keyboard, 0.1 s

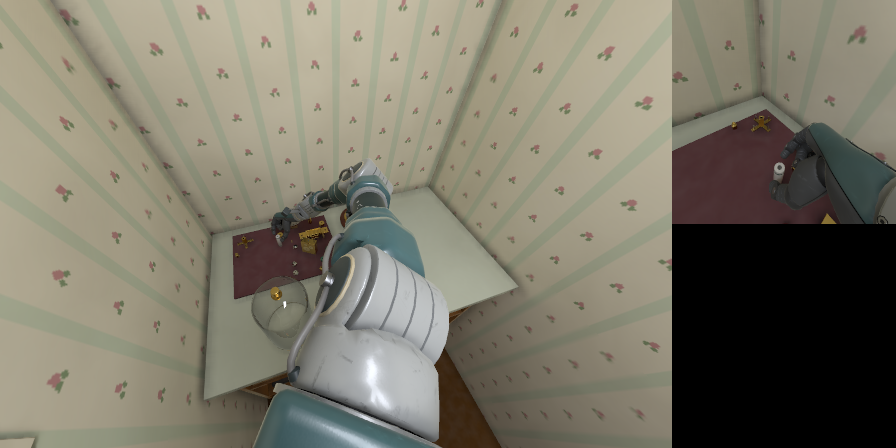R -235 717 562, -34 87 -37, -74 0 67, 21, tips 15 21 124, 16 72 125, 6 43 74, -10 40 66, -22 39 59. Base. Head -73 49. Camera 790, 0 75 66, 100 0 0

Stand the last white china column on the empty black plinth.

> f1 x5 index 0 -1 0
